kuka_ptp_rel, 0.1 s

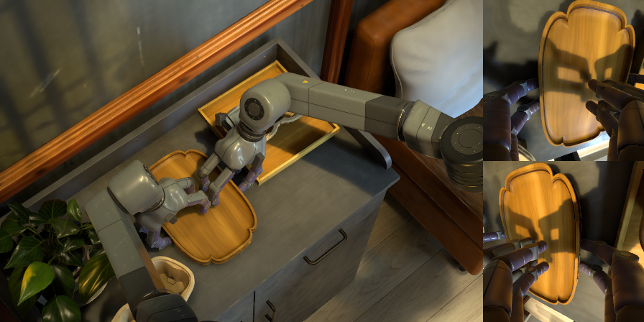R joints 73 7 -101 27 -59 62 -81, 776 38 832, 0 43 -90, 1 -90 -43, 55, tips 22 -37 176, 22 37 176, -22 37 176, -22 -38 176. L joints 79 25 -112 39 -56 64 -86, 777 160 832, 0 -29 -96, 0 -96 29, 84, tips 22 53 176, 22 -51 176, -22 -51 176, -22 53 176. Torso joints 692. Camera 136 494 2431, 37 -29 -88, -62 -78 0

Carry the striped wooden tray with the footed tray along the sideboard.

R: PTP_REL {A1 0.03, A2 0.45, A3 0.05, A4 0.32, A5 -0.04, A6 0.06, A7 -0.12}
R: GRIP(38.3)
L: PTP_REL {A1 0.06, A2 0.48, A3 0.08, A4 0.19, A5 -0.02, A6 0.14, A7 -0.29}
L: GRIP(79.7)
L: SET_middle({middle_x 0.0, middle_y -1.3, middle_z 0.1})
L: SET_ring({ring_x 0.0, ring_y -1.6, ring_z 0.1})
